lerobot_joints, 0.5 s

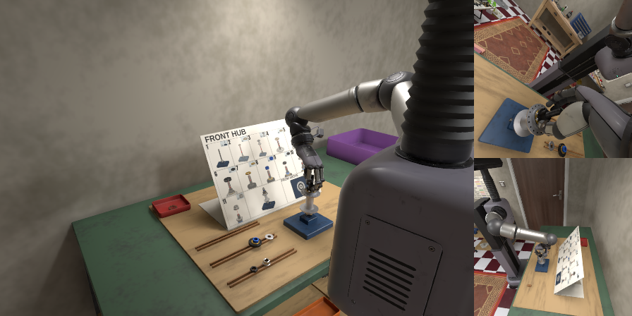R joints 126 59 29 79 -46 -98 -150, 395 -360 154, 0 0 -100, -88 47 0, 26, tips 12 20 104, 20 58 105, 5 58 105, -9 34 55. Torso joints 843. Base. Camera -14 341 549, 67 -65 -37, -70 -72 -1
{"j1.pos": 126.1, "j2.pos": 58.8, "j3.pos": 28.7, "j4.pos": 79.1, "j5.pos": -45.6, "j6.pos": -98.1, "j7.pos": -149.7, "grip.pos": 32, "thumb_x.pos": 12.5, "thumb_y.pos": 19.9, "thumb_z.pos": 104.3, "index_x.pos": 20.2, "index_y.pos": 58.3, "index_z.pos": 105.0, "middle_x.pos": 5.4, "middle_y.pos": 58.2, "middle_z.pos": 105.1, "ring_x.pos": -8.5, "ring_y.pos": 34.0, "ring_z.pos": 55.3, "t1.pos": 842.6, "forward.pos": 0.0, "left.pos": 0.0, "turn_left.pos": 0.0}

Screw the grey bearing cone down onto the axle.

{"j1.pos": 125.9, "j2.pos": 57.1, "j3.pos": 28.9, "j4.pos": 80.5, "j5.pos": -49.0, "j6.pos": -99.3, "j7.pos": -156.4, "grip.pos": 32, "thumb_x.pos": 12.3, "thumb_y.pos": 20.0, "thumb_z.pos": 104.3, "index_x.pos": 20.2, "index_y.pos": 58.0, "index_z.pos": 105.0, "middle_x.pos": 5.4, "middle_y.pos": 58.2, "middle_z.pos": 105.1, "ring_x.pos": -8.5, "ring_y.pos": 33.9, "ring_z.pos": 55.2, "t1.pos": 842.6, "forward.pos": -0.1, "left.pos": 0.1, "turn_left.pos": 0.0}
